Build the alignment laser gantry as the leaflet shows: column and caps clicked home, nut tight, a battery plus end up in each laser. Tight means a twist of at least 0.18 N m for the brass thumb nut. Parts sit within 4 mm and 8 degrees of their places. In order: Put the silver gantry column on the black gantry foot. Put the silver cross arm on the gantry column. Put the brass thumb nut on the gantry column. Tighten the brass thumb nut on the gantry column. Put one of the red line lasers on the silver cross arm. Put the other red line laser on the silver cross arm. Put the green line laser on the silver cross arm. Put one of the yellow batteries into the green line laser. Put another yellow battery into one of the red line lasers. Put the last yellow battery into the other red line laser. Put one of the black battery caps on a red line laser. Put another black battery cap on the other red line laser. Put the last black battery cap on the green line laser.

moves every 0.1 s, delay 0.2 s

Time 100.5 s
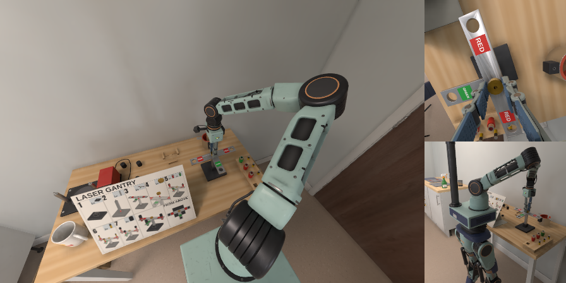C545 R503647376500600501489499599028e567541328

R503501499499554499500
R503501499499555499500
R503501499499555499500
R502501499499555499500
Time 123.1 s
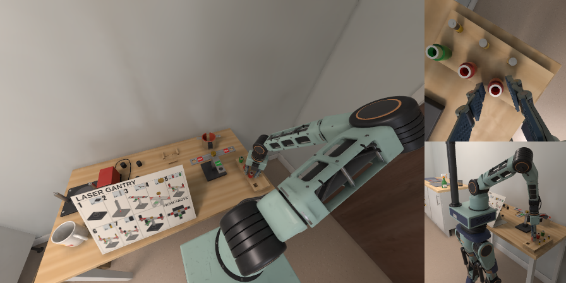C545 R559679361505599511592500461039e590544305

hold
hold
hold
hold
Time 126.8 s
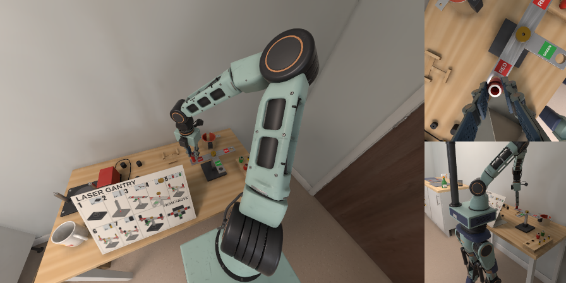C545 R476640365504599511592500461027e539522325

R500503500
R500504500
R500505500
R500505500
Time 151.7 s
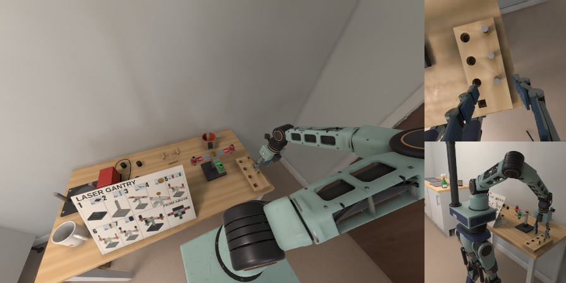C545 R573667365495599511592500538068e600549288

hold
hold
R500508500500501500462
R500516499
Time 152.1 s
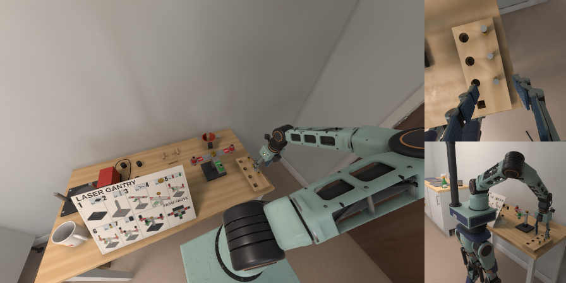C545 R573667365496599512592500538068e600549288

R500519499
R500517500
R500516500
R500513500
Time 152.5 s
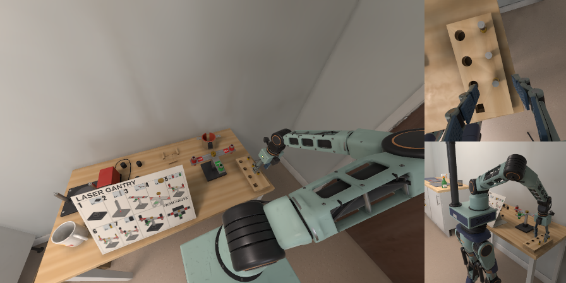C545 R573673365496599511593500537064e601552290

R500508500
hold
hold
R500500499500500500470
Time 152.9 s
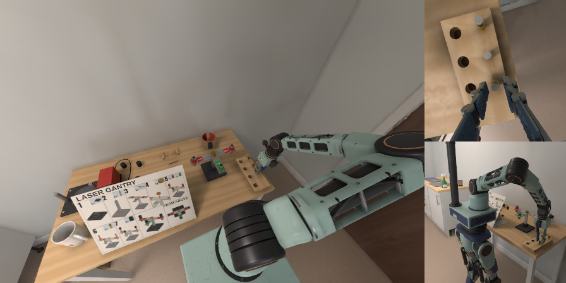C545 R573678365496599512593500537030e601555292

hold
R500500500
hold
hold
hold
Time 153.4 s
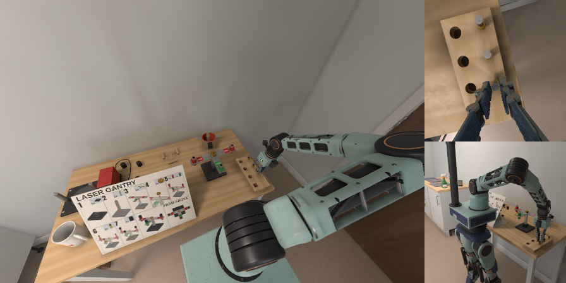C545 R573678365496599512593500537013e601555292

hold
hold
R500489500
R500477500
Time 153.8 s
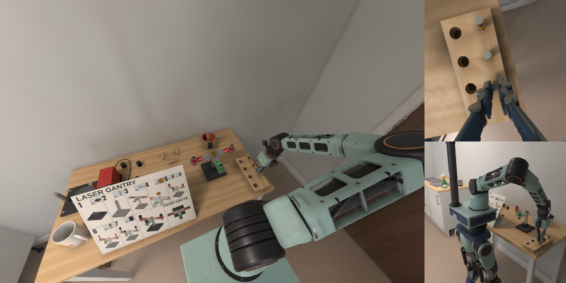C545 R573678365496599512593500537012e601555292

R499468499
R498463497
R494454492
R489447486
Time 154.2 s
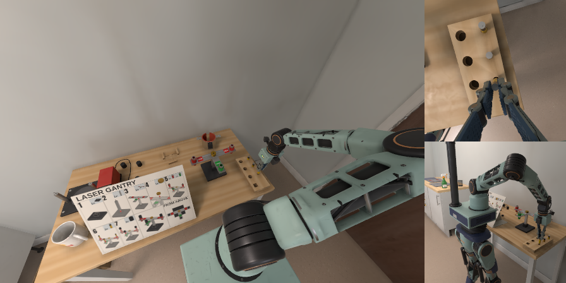C545 R572667365496599512593499537012e599547287

R484444481
R481447478
R479448475499499501500e482474464
R478450473e483479463
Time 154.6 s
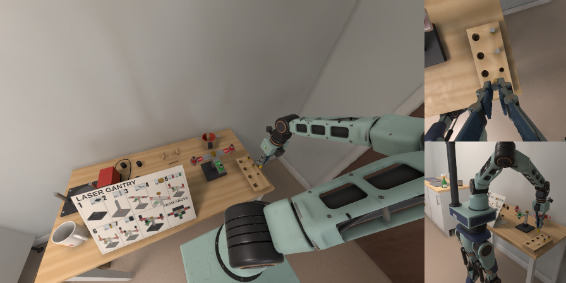C545 R567644358496599512593499537012e591532274

R478455474e483483465
R479461476e485488468
R484471482e490494476
R490480487e495497484
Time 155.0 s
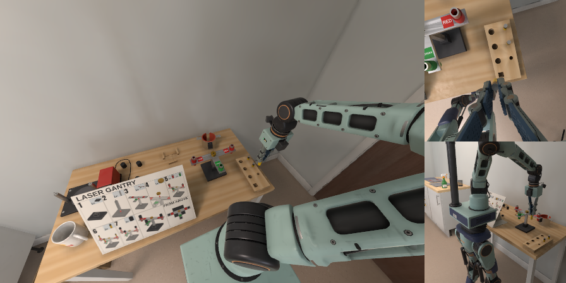C545 R557623347496599512593499538012e584523258

R495490494e499500493
R498497499500499500500
hold
R500500500500500500500
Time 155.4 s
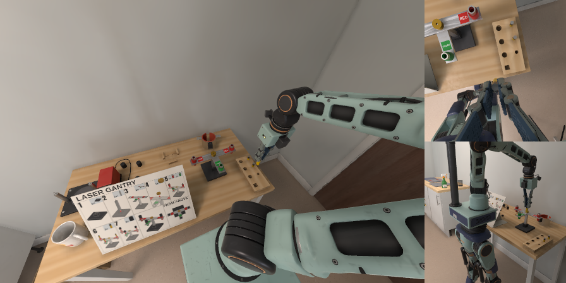C545 R553615342495599511592500538012e582523254

hold
Re485487500
Re469474500
Re462472502
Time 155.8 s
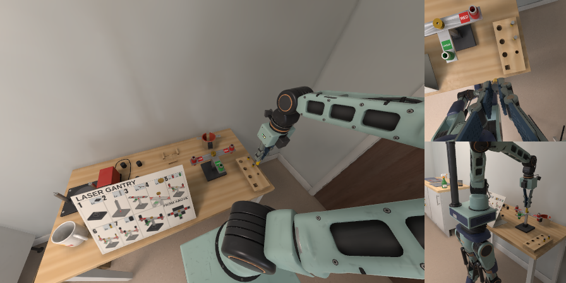C545 R553616342495599511592500539012e579520254

Re462475503
R501500500e463478505
Re463480506
Re464483508
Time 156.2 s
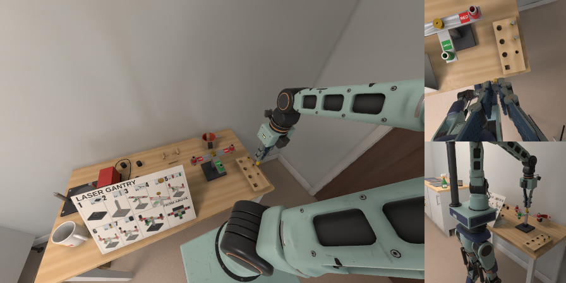C545 R553616342495599511592500539012e563509255

Re465485509
Re465487510
Re467490510
Re473493509
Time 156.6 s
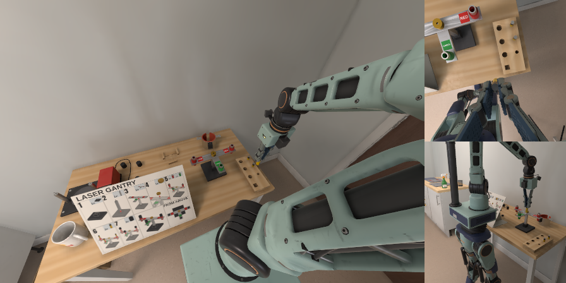C545 R553616342495599512592500539012e547502259

R501500500
hold
hold
hold
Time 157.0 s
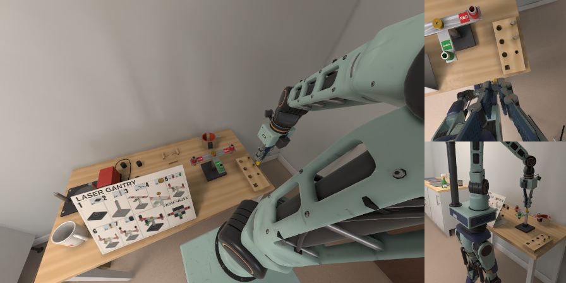C545 R553616342495599511592500539012e541500261

R489502503
R476505506500501500500
R462507509
R453509511
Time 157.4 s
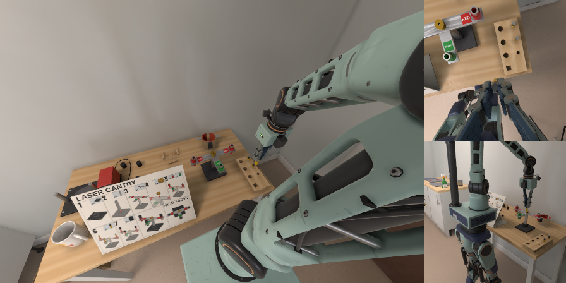C545 R548617344495599512592500538012e539500263

R448512513
R448514513
R452515512500501501500
R460515510
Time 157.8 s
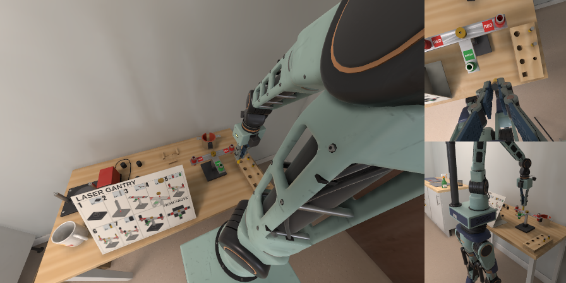C545 R526622349496599511592500538012e527499271

R472515507
R485513504501500501500
R494508502
hold
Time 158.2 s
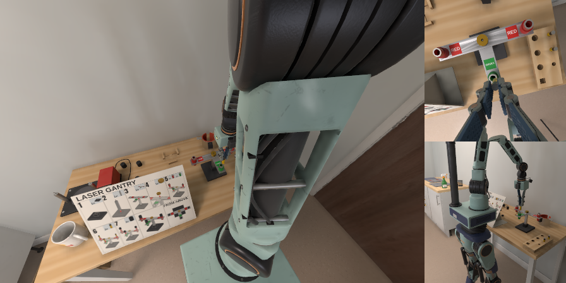C545 R513628352496599511593500537012e514500279

R500500500
hold
hold
R500502499
R499504498
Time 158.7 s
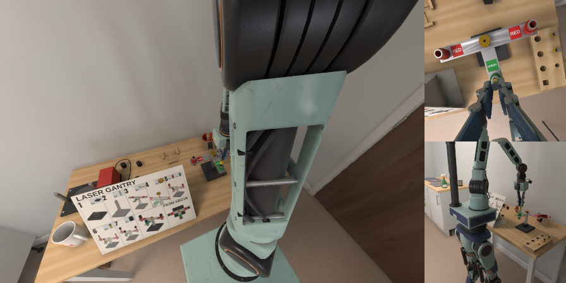C545 R513629353495599512593500537012e513500280

R499505498
R499505500500500499500
R500505501
R500504501
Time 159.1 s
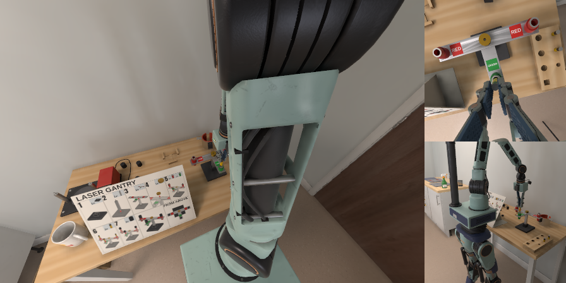C545 R512631352496599512593500537012e511500281

R500503500
R500504500
R500505500
R500505500
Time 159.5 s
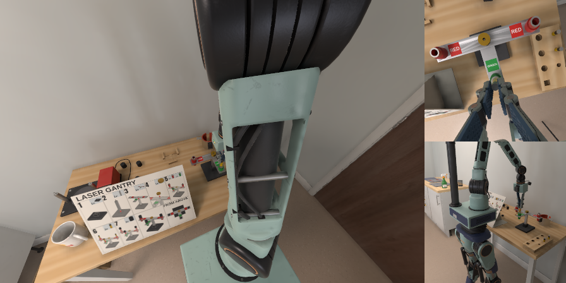C545 R512633352496599512593500537012e509501283

R500505500
R500506500
R500506500
R500505500
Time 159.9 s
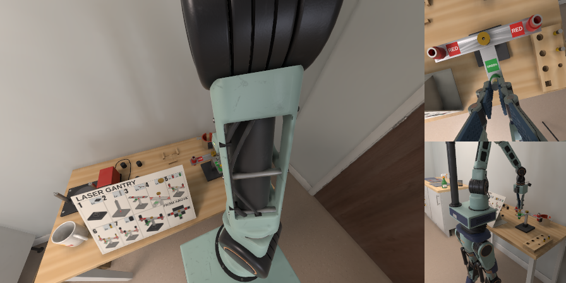C545 R512636352496599512593500537012e507502285

R500505500
R500506500
R500506500
R500505500
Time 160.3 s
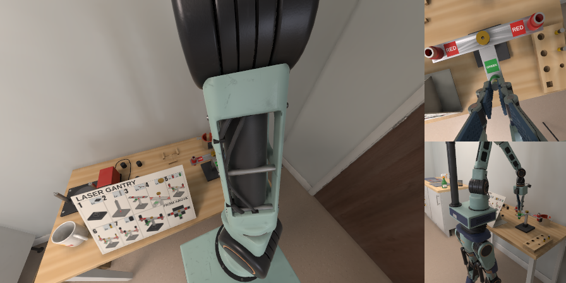C545 R512638352496599512593500537012e506502286

R501505500
R500504500
R500503500
R500503500
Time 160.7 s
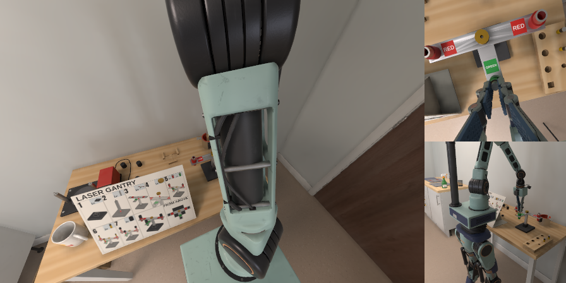C545 R512640352496599512593500537012e504503289

R500503500
R500500500
hold
hold
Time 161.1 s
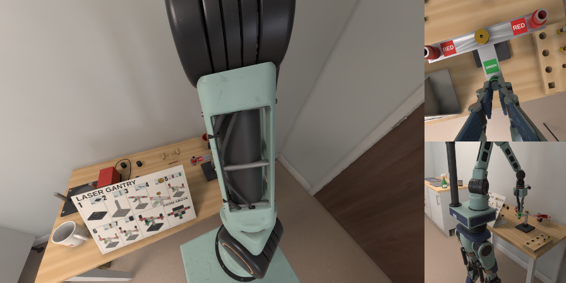C545 R513641352496599512593500537012e504503289

hold
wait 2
R500500500500500500514
hold
hold
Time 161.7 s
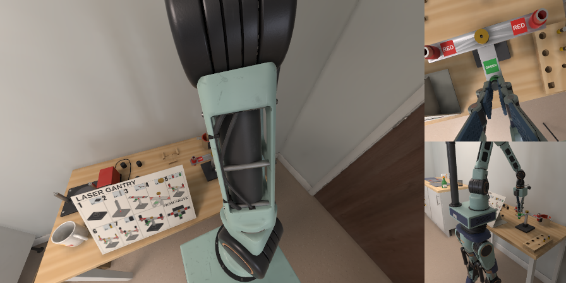C545 R513641352496599512593500537013e504503289

hold
R500495500
R500484500
R504477502500500500540
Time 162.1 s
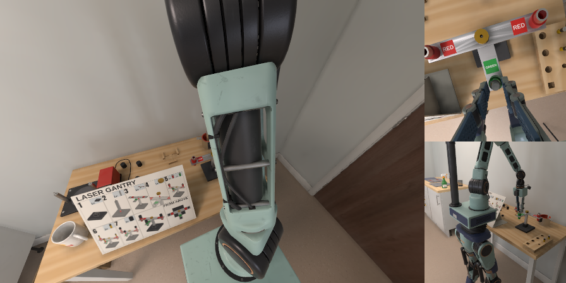C545 R513640352496599512593500537026e505503288

R513478506500500500540
R525487512499500500538
R537499519
R545511523
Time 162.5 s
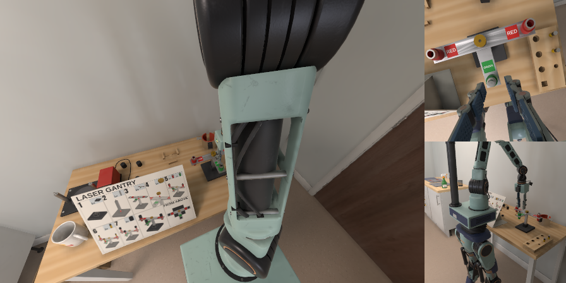C545 R518631355496599511593500537053e510501284

R550519525
R551524525
R551528525e510524553
R550531524e516527551
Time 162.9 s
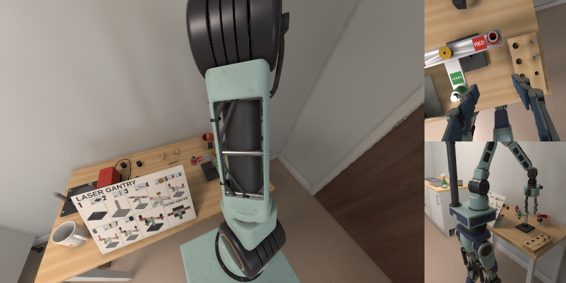C545 R539638365495599510593501537067e509508304

R547534523e522529547
R543536521e526531542
R535538518e525530535
R525535513e521527527
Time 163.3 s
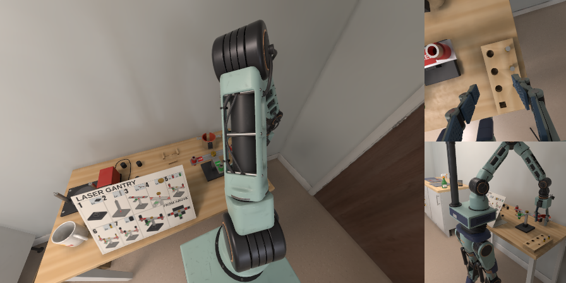C545 R558651374495599510593501537067e515518322

R514528507
R505519503
hold
R500501500
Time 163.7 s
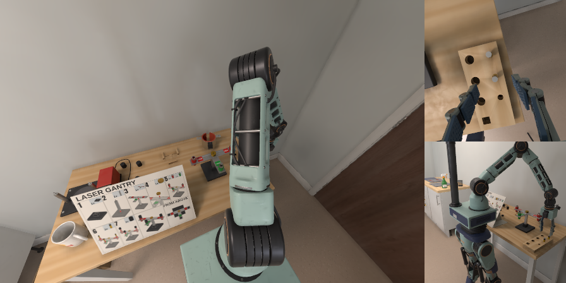C545 R567666379495599510593501537067e525531335

hold
hold
R498509501500500500463
R497517501
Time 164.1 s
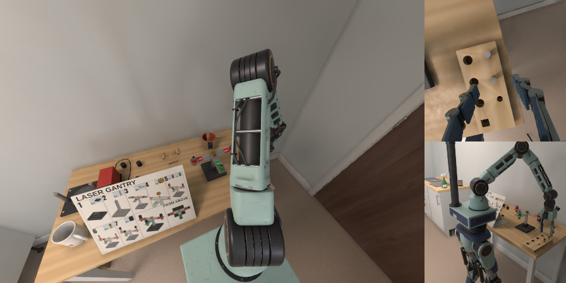C545 R568666379495599511593500537067e525531335

R498520501
R499517501
R499515500
R499513500
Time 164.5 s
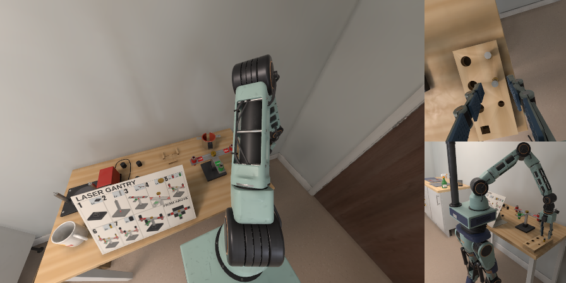C545 R567674379495599511593500537035e527535339

R499508499
R500503500
R501500500
R501500500500500500469
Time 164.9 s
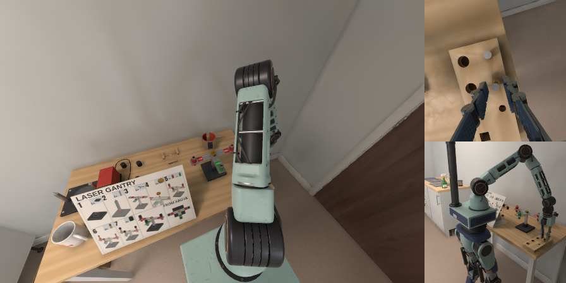C545 R566678379495599511593500537030e528537340

hold
hold
hold
hold
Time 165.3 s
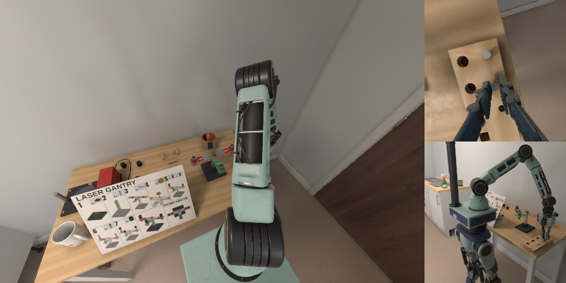C545 R567678379495599511593500537013e529537340

hold
hold
hold
R500490500
R499480501
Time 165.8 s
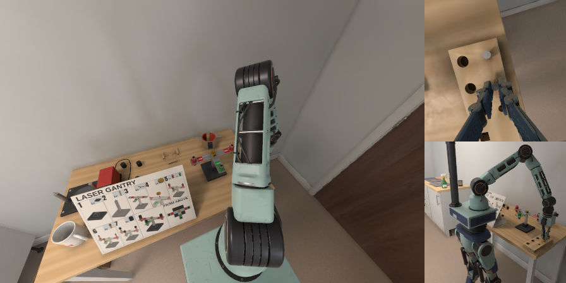C545 R567678379495599511593500537012e529537340

R498474503e486486491
R495473506500500500500e483488491
R487470516
R480468526
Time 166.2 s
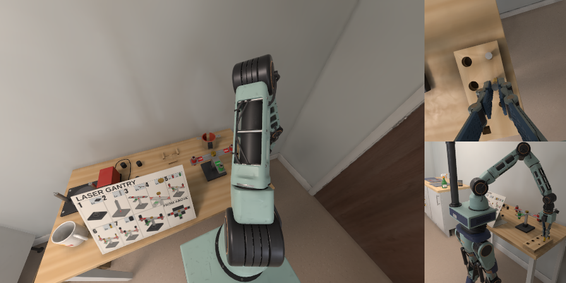C545 R566669380495599511593500537012e524532336

R475467534
R473469536
R475473534
R478477530
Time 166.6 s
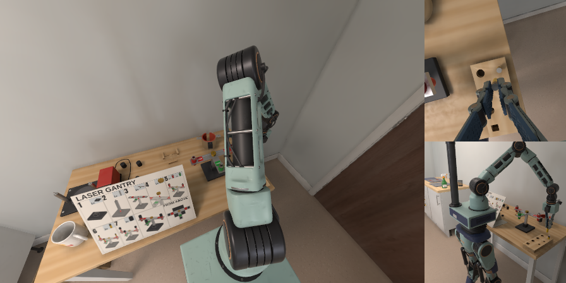C545 R557655392496599511593500537012e514529333

R484484522
R488489515e492502501
R494494508e494501501
hold
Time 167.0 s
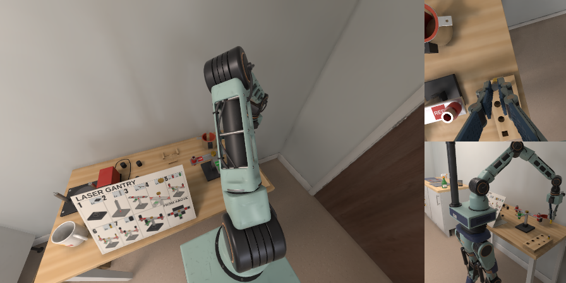C545 R549646403496599510593500537012e510530333

hold
hold
hold
B501503500
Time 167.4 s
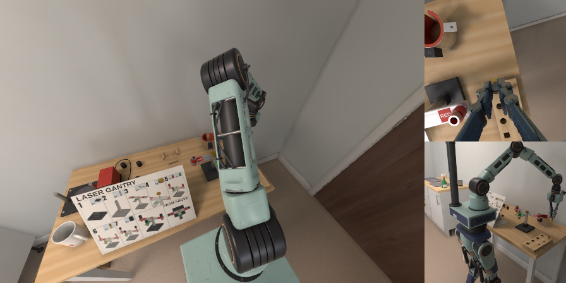C545 R547645405496599511593500537012e508530334

B502508500
R499500500 B504514499
B506520499
B508525499
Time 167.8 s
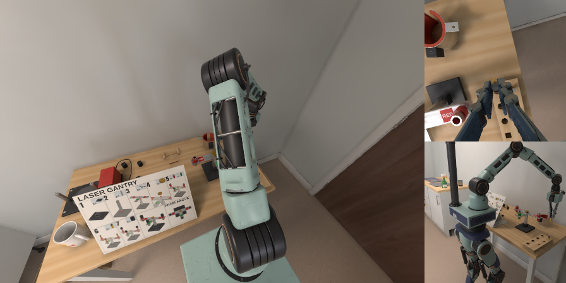C545 R547645405495599511593500537012e509531334

B509529499
B509532499
B510534498
B510534498
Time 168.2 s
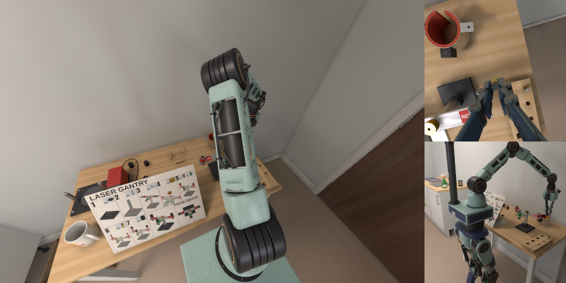C545 R547645405495599511593500537012e508531334

B510535498
B510534499
B510533499
B509529499
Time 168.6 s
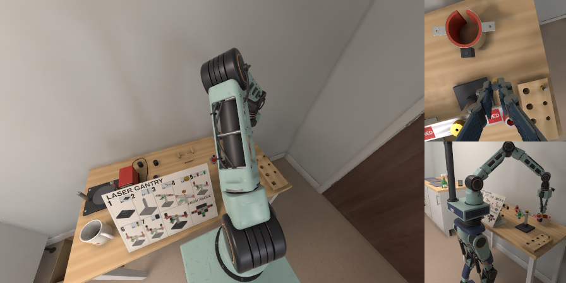C545 R547645405496599511593500537012e508531334

B508526499
B506521499
B504516499
B503510499
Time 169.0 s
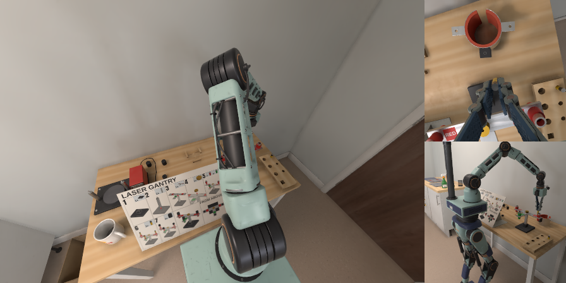C545 R547645405496599511593500537012e508531334

B502505500
hold
hold
hold
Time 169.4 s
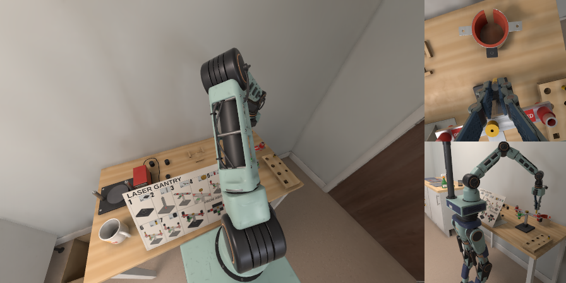C545 R547645405496599511593500537012e508531334

hold
hold
R493494491
R486488480
R478480468
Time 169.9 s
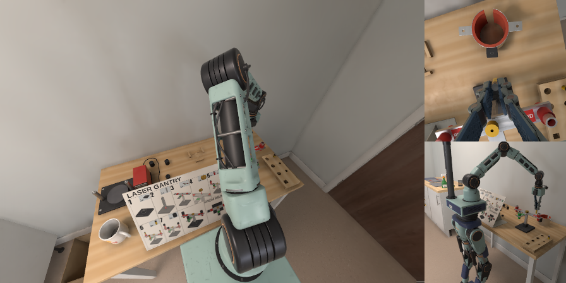C545 R547645405496599511593500537012e508531334

R472476461499499500500
R469475457498499500500
R468476456e488472453
R470480457
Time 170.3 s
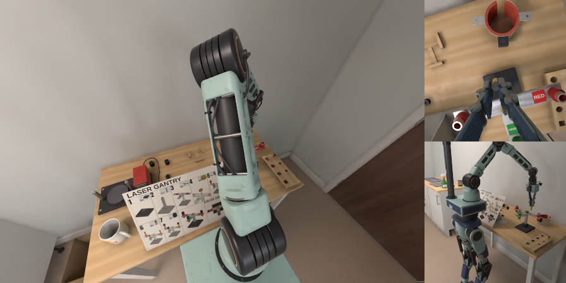C545 R537636390496599512593500538012e503516316

R473485462498499500500
R481494473
R488501483
R494503492
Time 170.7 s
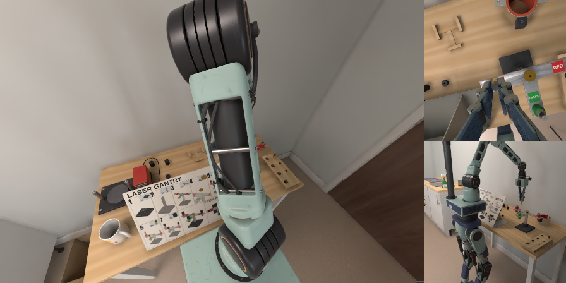C545 R525629374496599511592500538012e502508300

hold
hold
hold
R500501500
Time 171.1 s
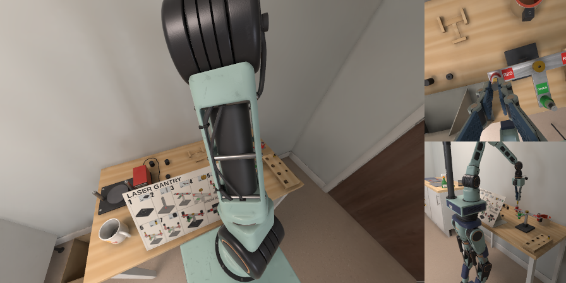C545 R522629369496599510592500539012e502506296

R500503499
R500505497
R500505498
R500505500
R500504502
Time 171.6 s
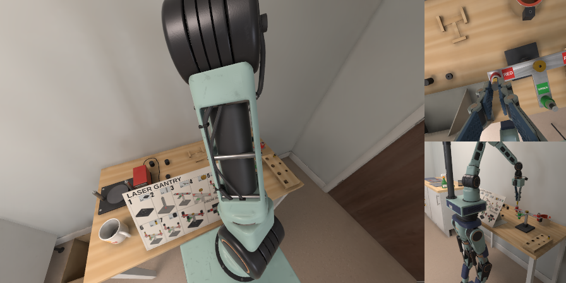C545 R522631368496599510592500539012e502506297

R500504501
R500504500
R500504499
R500505500
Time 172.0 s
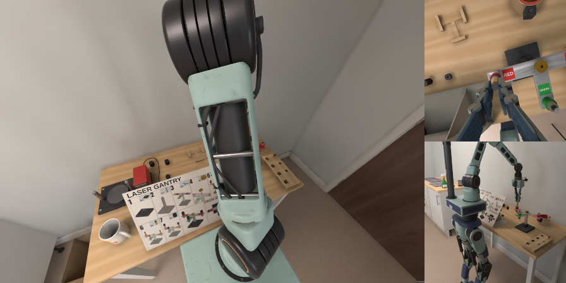C545 R522633369496599510592500539012e501507299

R500506500
R500506500
R500505500
R500505500
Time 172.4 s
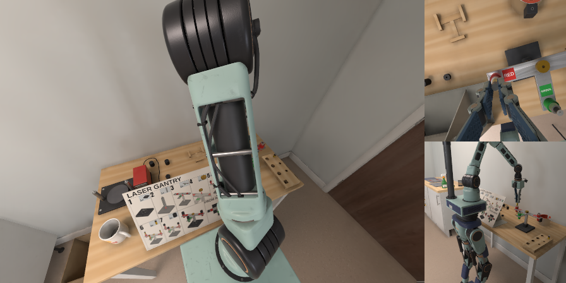C545 R522635369496599510592500539012e501508300

R500506500
R500506500
R500505500
R500505500
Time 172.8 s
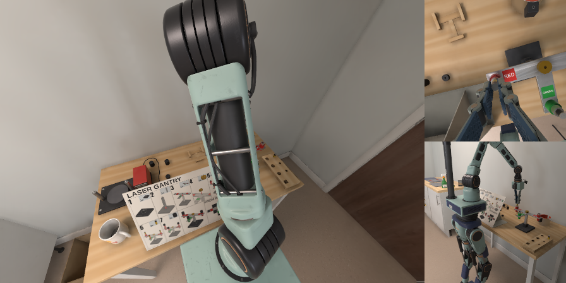C545 R522638369496599510592500539012e500509302

R500505500
R500505499
R500504499
R500503500
